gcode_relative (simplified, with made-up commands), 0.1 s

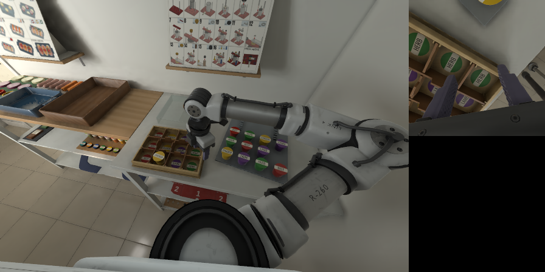R 554 38 89, 0 0 -100, -79 -61 0, 58. Base. Camera 248 5 534, 65 4 -76, 6 -100 0

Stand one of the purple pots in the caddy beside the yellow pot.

G91 G1 X1.0 Y-22.6 Z0.2
